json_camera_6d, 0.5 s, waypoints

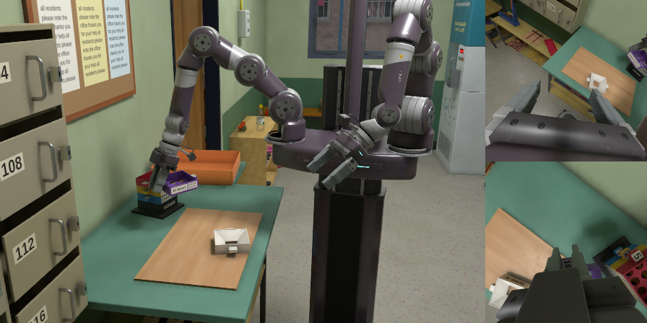R -286 84 1548, -34 94 8, -59 -28 75, 24. L 201 35 1220, -73 68 8, -24 -37 90, 94. Base. Camera 1515, 0 -95 -30
{"right": {"position": [-0.286, 0.084, 1.548], "rotation": [-0.730, -0.205, -0.652, -0.595, -0.279, 0.754], "gripper": 0.024}, "left": {"position": [0.201, 0.035, 1.220], "rotation": [-0.636, -0.638, -0.434, -0.244, -0.366, 0.898], "gripper": 0.094}, "base": [0.000, 0.000, 0.000]}

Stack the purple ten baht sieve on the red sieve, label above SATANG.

{"right": {"position": [-0.338, 0.037, 1.634], "rotation": [-0.488, -0.119, -0.864, -0.835, -0.223, 0.503], "gripper": 0.000}, "left": {"position": [0.201, 0.035, 1.220], "rotation": [-0.636, -0.639, -0.434, -0.245, -0.366, 0.898], "gripper": 0.094}, "base": [0.000, 0.000, 0.000]}
